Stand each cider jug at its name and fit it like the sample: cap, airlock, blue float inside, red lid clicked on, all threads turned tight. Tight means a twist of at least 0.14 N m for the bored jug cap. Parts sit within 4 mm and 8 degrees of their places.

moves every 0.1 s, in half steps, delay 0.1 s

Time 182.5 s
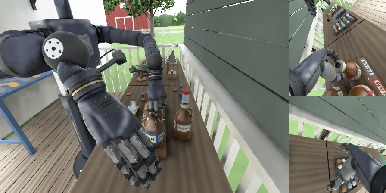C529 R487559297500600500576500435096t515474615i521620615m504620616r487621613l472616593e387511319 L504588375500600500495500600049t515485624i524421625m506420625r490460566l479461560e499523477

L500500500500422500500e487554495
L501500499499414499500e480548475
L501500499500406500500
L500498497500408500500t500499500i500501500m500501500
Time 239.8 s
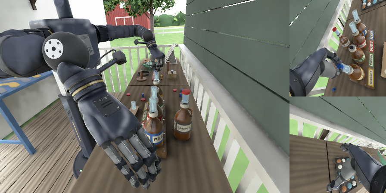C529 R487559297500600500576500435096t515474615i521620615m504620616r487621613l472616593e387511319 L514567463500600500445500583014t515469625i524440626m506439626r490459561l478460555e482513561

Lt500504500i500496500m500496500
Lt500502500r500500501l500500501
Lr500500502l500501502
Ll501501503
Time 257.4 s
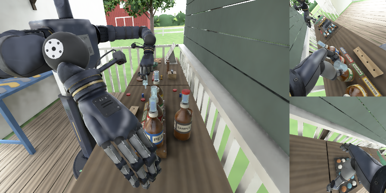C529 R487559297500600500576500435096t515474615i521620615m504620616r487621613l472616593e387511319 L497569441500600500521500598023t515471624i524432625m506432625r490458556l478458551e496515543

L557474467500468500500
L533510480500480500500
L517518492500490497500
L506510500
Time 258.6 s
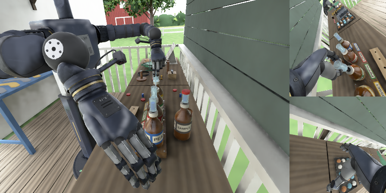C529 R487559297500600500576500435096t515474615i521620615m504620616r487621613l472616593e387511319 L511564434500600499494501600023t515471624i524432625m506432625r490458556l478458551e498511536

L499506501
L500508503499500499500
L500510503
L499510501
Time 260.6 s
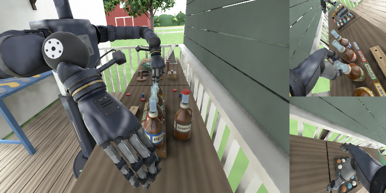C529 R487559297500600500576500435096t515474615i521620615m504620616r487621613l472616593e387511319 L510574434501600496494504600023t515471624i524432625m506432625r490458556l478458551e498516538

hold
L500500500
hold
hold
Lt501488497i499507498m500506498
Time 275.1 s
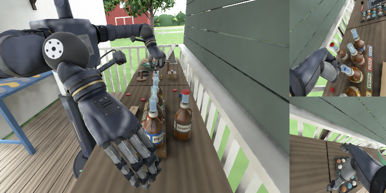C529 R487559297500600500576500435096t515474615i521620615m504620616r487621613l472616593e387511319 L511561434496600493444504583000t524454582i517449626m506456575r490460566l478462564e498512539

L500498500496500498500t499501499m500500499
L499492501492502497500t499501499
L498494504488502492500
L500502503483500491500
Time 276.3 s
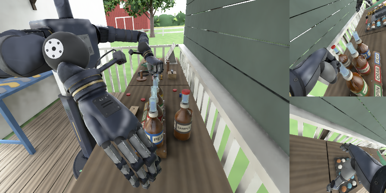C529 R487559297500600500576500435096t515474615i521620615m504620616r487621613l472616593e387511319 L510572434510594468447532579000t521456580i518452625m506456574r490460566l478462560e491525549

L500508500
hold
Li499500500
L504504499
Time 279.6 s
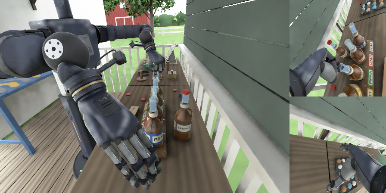C529 R487559297500600500576500435096t515474615i521620615m504620616r487621613l472616593e387511319 L510567433500600500445500583000t521456580i517452625m506456574r490460566l478462560e499513534

L500476500
L499462501
L499454501
L500460500
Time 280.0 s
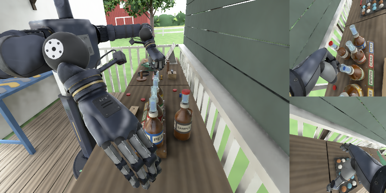C529 R487559297500600500576500435096t515474615i521620615m504620616r487621613l472616593e387511319 L510562433500600500445500583000t521456580i517452625m506456574r490460566l478462560e499511535

L500472500
L500486500
hold
hold
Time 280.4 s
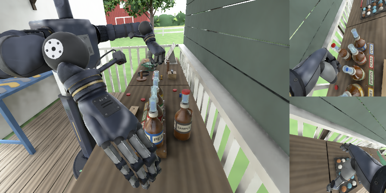C529 R487559297500600500576500435096t515474615i521620615m504620616r487621613l472616593e387511319 L510555433500600500445500583000t521456580i517452625m506456574r490460566l478462560e499508535

hold
Lt500500508i499491502m500500504
Lt498508530i500472505m499496522
Lt496533543i502458503m498473543
Lt495551533i504452498m500448544l501499499
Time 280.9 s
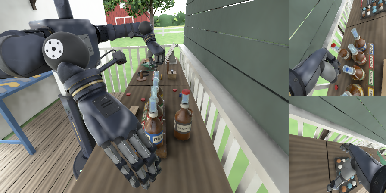C529 R487559297500600500576500435096t515474615i521620615m504620616r487621613l472616593e387511319 L510555433500600500445500583000t520458600i517437628m506456589r490460566l478462560e499508535

Lt497546514i506468496m501445527
Lt498528500i505481496m502465507
Lm501483500
hold
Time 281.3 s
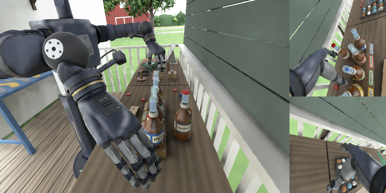C529 R487559297500600500576500435096t515474615i521620615m504620616r487621613l472616593e387511319 L510555433500600500445500583096t515510624i523397625m506399626r490460566l478461559e499508535

hold
L515496519500490500500t500492501i500508500m500510499e494492514
L532496541500478500500t500489501i500512500m500512499e487494531
L550506563500468500500t500486501i500512500m500512500e480502549
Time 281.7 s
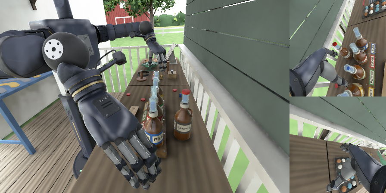C529 R487559297500600500576500435096t515474615i521620615m504620616r487621613l472616593e387511319 L513555436500600500440500580091t515507624i523401626m506400625r490460566l479461559e499508536

L562520579500460500500t500488500i501511500m500513501e475508553
L570530588500454500500t500488500i501513500m500513500e472514555
L570536588500454500500t500488500i500512500m500512500e474516546
L567542585500456500500t500488500i500512500m500512500e477520537
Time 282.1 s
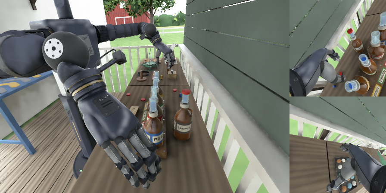C529 R487559297500600500576500435096t515474615i521620615m504620616r487621613l472616593e387511319 L527560453499600500418500558059t515491624i524418625m506416625r490460566l479461559e493509546

L566546583501456499500t500490500i500512500m500512500e480514529
L565552582501456499500t500491500i500505500m500510500
L563556580500458500500t500493500i500505500m500505500
L562564579500460500500t500497500m500503500
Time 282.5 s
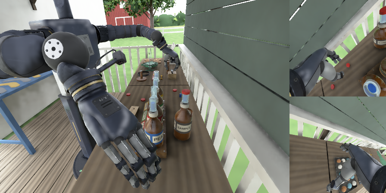C529 R487559297500600500576500435096t515474615i521620615m504620616r487621613l472616593e387511319 L541571472499600500404500527034t515479625i524429625m506430625r490460566l479461559e489513554

L559568576501460499500t500500499i500501500m500501500
L558572572501462499500t500494499i499504499m500504499r500500499
L554576567501464499500t500498500i500501500m501500500r499500500
L548584561501466499500t500495499i500503499m500502499r500500499e509526483
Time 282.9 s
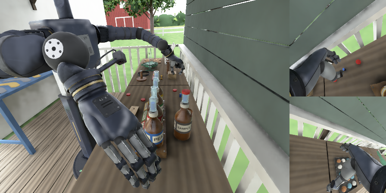C529 R487559297500600500576500435096t515474615i521620615m504620616r487621613l472616593e387511319 L555586489499600500400499498027t515475624i523432625m506433625r490460566l478461559e487518555

L546590556500470500500t500501500i500498500m500498500r500500501e512526478
L540596550499474499500e512532475
L534602542500478497500
L524606529501484499500
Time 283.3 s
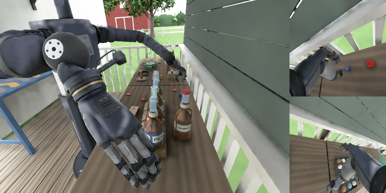C529 R487559297500600500576500435096t515474615i521620615m504620616r487621613l472616593e387511319 L564607501500600499403500476027t515474624i523431625m506431625r490460566l478461559e490525551

L518602519500488500500
L509582510
L503558503501498499500
L500530500e504512483
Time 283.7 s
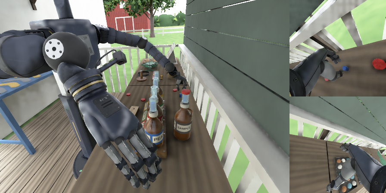C529 R487559297500600500576500435096t515474615i521620615m504620616r487621613l472616593e387511319 L568627505499600500405499469028t515475624i523431625m506431625r490460566l478461559e492536543

L500510500
L501500499499500499500
hold
hold
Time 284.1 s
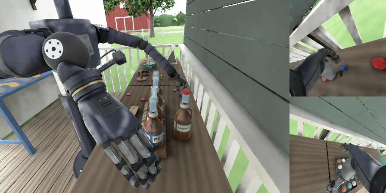C529 R487559297500600500576500435096t515474615i521620615m504620616r487621613l472616593e387511319 L568630505500600500405500468028t515475624i523431625m506431625r490460566l478461559e492537541

L497516500
L497530500
L499534499
L500528500
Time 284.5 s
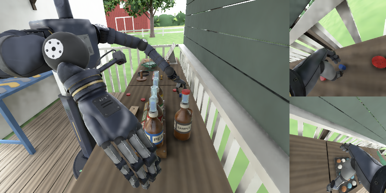C529 R487559297500600500576500435096t515474615i521620615m504620616r487621613l472616593e387511319 L567634505500600500405500468028t515475624i523431625m506431625r490460566l478461559e492539539

L500516500
hold
hold
Lt500497500i500503500m500503500
Lt500490500i500511500m500511500
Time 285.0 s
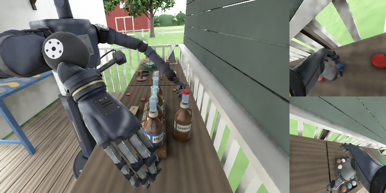C529 R487559297500600500576500435096t515474615i521620615m504620616r487621613l472616593e387511319 L567637505500600500405500469028t515475624i523431625m506431625r490460566l478461559e492542537

L500500500t500498500i500501500m500501500r500500499
Lt500500501i500501500m500501500
Lt500498500i500504500m500504500
Li500504500m500504500
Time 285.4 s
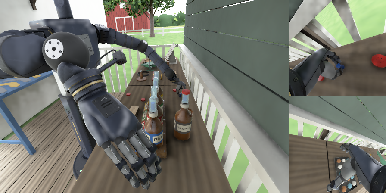C529 R487559297500600500576500435096t515474615i521620615m504620616r487621613l472616593e387511319 L568637505500600500405500469020t515471624i523435625m506435625r490460566l478461559e492542538

Lt500495500i500505500m500505500
Lt500497499i500500499m500500499
Lt500496499i500501499m500501499r500500498l501500498
Lt500495498i500502499m500503499r500500497
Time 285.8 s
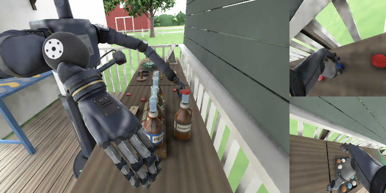C529 R487559297500600500576500435096t515474615i521620615m504620616r487621613l472616593e387511319 L567637505500600500405500469013t515468624i524439625m506439625r490460566l478461559e492542538

Lt500496499r500500497l500500497
Lr500499497
hold
L499494499
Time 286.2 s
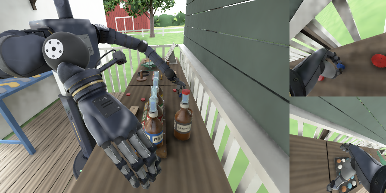C529 R487559297500600500576500435096t515474615i521620615m504620616r487621613l472616593e387511319 L567637505500600500405500469012t515467624i524440625m507440625r490459562l478461556e492542537

L497472497
L495446491500502500500
L483422472500508500500e502454531
L471406451500514500500e502448531
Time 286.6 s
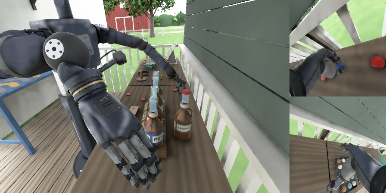C529 R487559297500600500576500435096t515474615i521620615m504620616r487621613l472616593e387511319 L566629503500600500405500470012t515468624i524440625m507440625r490459561l478461556e492539541

L463402436501518501500e500456524
L455408427501522501500e501464516
L452416422499524501500e502466509
L452420419499524501500e506472500
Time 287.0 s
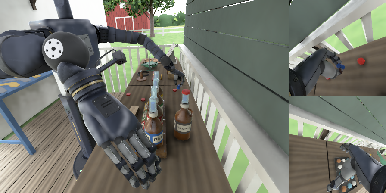C529 R487559297500600500576500435096t515474615i521620615m504620616r487621613l472616593e387511319 L558608488501600500401501484012t515468624i524440625m507440625r490459561l478461556e492529546

L450422416501526501500e510476491
L448426412501526501500e513474485
L448430412499526501500e517474477
L448430412499526501500e518478470
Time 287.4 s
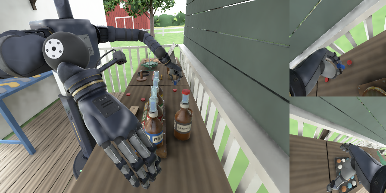C529 R487559297500600500576500435096t515474615i521620615m504620616r487621613l472616593e387511319 L547591469500600500400500504012t515468624i524440625m507440625r490459561l478461556e494523545

L446434409500526500500e521478461
L446436409500528500500e523476451
L446438409501528501500e522478450
L444440407499528501500e522476439
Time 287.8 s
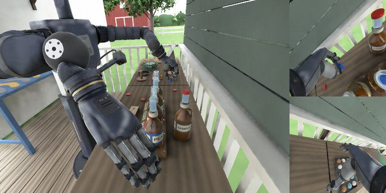C529 R487559297500600500576500435096t515474615i521620615m504620616r487621613l472616593e387511319 L535577449500600500403500524012t515468624i524440625m507440625r490459561l478461556e498517537

L443444406499528501500
L442446404500528500500
L443448400500528500500
L442456401500530500500e512474418
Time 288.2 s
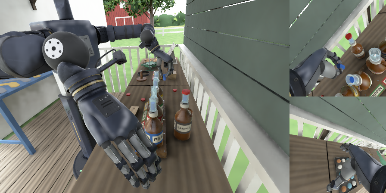C529 R487559297500600500576500435096t515474615i521620615m504620616r487621613l472616593e387512319 L522564428500600500410500544012t515468624i524440625m507440625r490459561l478461556e503512523

L440464400500530500500
L443478406499528501500
L456502429499520501500
L474518456499512501500
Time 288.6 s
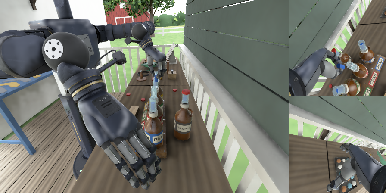C529 R487559297500600500576500435096t515474615i521620615m504620616r487621613l472616593e387511319 L509558407500600501422500563012t515468624i524440625m507440625r490459561l478461556e505508504

L488518481500506500500
L497508497
L501502501
L501500501497500500500
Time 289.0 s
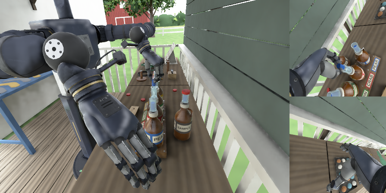C529 R487559297500600500576500435096t515474615i521620615m504620616r487621613l472616593e387511319 L507561403500600501425499566012t515468624i524440625m507440625r490459561l478461556e504510499

hold
hold
hold
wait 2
L500510503
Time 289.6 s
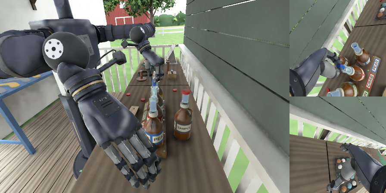C529 R487559297500600500576500435096t515474615i521620615m504620616r487621613l472616593e387511319 L507561403500600500425500566012t515468624i524440625m507440625r490459561l478461556e504511499

L500518503e500504500
L500522503e500506500
L500522503e500508500
L499520501
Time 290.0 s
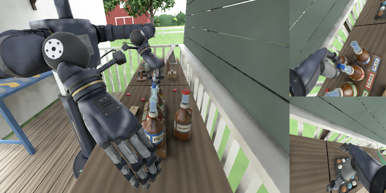C529 R487559297500600500576500435096t515474615i521620615m504620616r487621613l472616593e387511319 L507565403500600500425500566012t515468624i524440625m507440625r490459561l478461556e504512499

L500516500
L500510500
Lt500497499l500499499
Lt500499500i500501500m500501500l500500499
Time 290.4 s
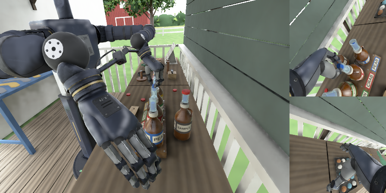C529 R487559297500600500576500435096t515474615i521620615m504620616r487621613l472616593e387511319 L507568403500600500425500566012t515468624i524440625m507440625r490459561l478461556e504514500

Lt500501500i500499500m500499500l500501500
Lt500502500i500497500m500498500l500501501
Lt500502500i500497500m500497500
Lt500502500
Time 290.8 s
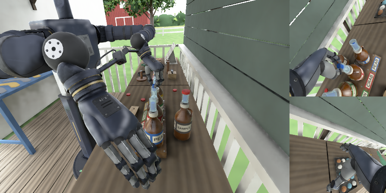C529 R487559297500600500576500435096t515474615i521620615m504620616r487621613l472616593e387511319 L507568403500600500425500566016t515469624i524438625m507438625r490459561l478461556e504514499

Lm500498500r500500502l501500501
Li500499500r500501503l501500502
Lm500499500r500501503
Li500499500r500500502l500500502
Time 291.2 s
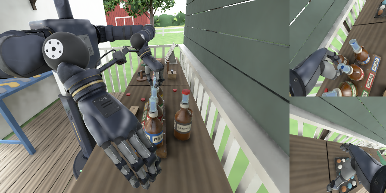C529 R487559297500600500576500435096t515474615i521620615m504620616r487621613l472616593e387511319 L507568403500600500425500566019t515471624i524436625m507436625r490460563l479461557e504514499

Lr500500502
Ll500500501
hold
L500492500
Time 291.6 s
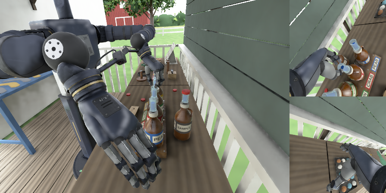C529 R487559297500600500576500435096t515474615i521620615m504620616r487621613l472616593e387511319 L507567403500600500425500566020t515471624i524436625m507435625r490460566l478461559e504513499

L500478500
L499470501
L499470501
L500478500
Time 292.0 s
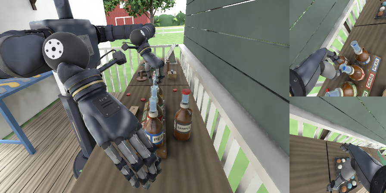C529 R487559297500600500576500435096t515474615i521620615m504620616r487621613l472616593e387511319 L507563403500600500425500566020t515471624i524436625m507435625r490460566l478461559e505512500

hold
L500498500
hold
hold
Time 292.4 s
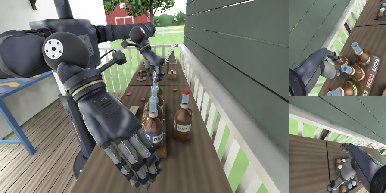C529 R487559297500600500576500435096t515474615i521620615m504620616r487621613l472616593e387511319 L507561403500600500425500566020t515471624i524436625m507435625r490460566l478461559e504510500

Li500498501
Lt517492499i501485502m500493502r500500502
Lt540476491i502460497m500475505r499499521l501501507
Lt549458476i502438483m499436495r495469550l496491532
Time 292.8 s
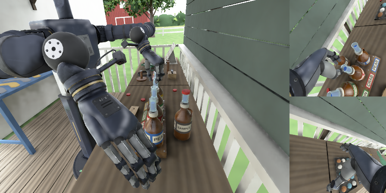C529 R487559297500600500576500435096t515474615i521620615m504620616r487621613l472616593e387511319 L507561403500600500425500566023t525467624i525426627m507431627r490460567l478461559e504510500

Lt533446461i501441473m498425478r493416543l486453544
Lt503447458i500467481m498442472r493399508l477423521
Lt488464471i500487489r497432486l484429494
Lt496488488i500496497r500477485l493464485
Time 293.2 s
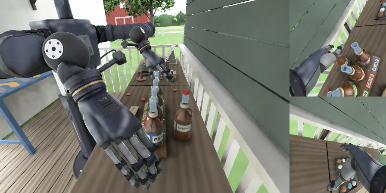C529 R487559297500600500576500435096t515474615i521620615m504620616r487621613l472616593e387511319 L507561403500600500425500566033t567406581i526363603m505351607r483370611l460402602e504510500

Lt500503503i496510509m499509507r501500500l501490493
Lt497517512i491541524m499549523r501525512l502506505
Lt485529514i491572525m500592504r504574509l509544514
Lt473539506i496572512m502592465r506592472l516574492
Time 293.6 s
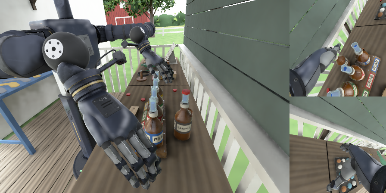C529 R487559297500600500576500435096t515474615i521620615m504620616r487621613l472616593e387511319 L507561403500600500425500566010t559409585i520386620m504380623r484378614l460387594e504510500

Lt468540494i500552499m502556453r506565452l516566465
Li500522497r503524456l517531461
Lt487514494r501503481l506504477
Lt495504498i500502500m500500494r500501494l501501492
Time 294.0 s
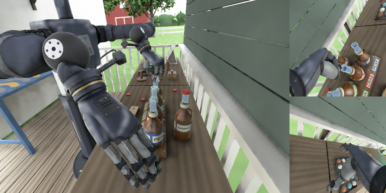C529 R487559297500600500576500435096t515474615i521620615m504620616r487621613l472616593e387511319 L507561403500600500425500566000t526452582i517447626m506456579r490459570l478461566e504510500

Lt499502499i500504499r500500497l501500495
Lt498502499l500500497
L500496503497500497500r500500499
L500492503492500494500t498501500
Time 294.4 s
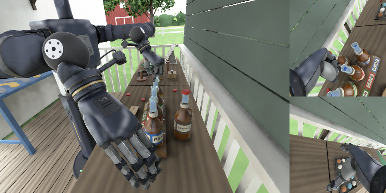C529 R487559297500600500576500435096t515474615i521620615m504620616r487621613l472616593e387511319 L507561403500600499425500566000t522455580i517451625m506456574r490459566l478461559e504510500

L497494503486500491500i500501500
L497498503485502489500
L498506504485502489500
L498514504483500491500
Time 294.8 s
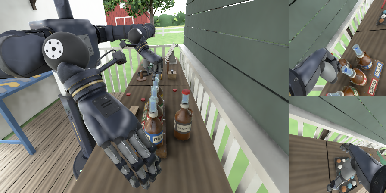C529 R487559297500600500576500435096t515474615i521620615m504620616r487621613l472616593e387511319 L507560403507599489426512566000t521456580i517453624m506456574r490460566l478461559e505512503

L498520504482500489500
L498528504485500489500e499528523
L500540503486502491500e496534517
L500546503488502492500e495540515
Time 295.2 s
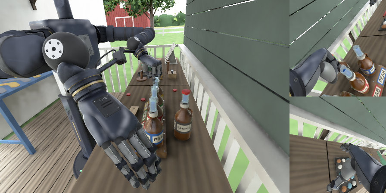C529 R487559297500600500576500435096t515474615i521620615m504620616r487621613l472616593e387511319 L507565404515596478427526564000t521456580i517453624m506456574r490460566l478461559e504518508

L500540503492500494500
L500528503494500497500
L500516500
L500512500499500499500
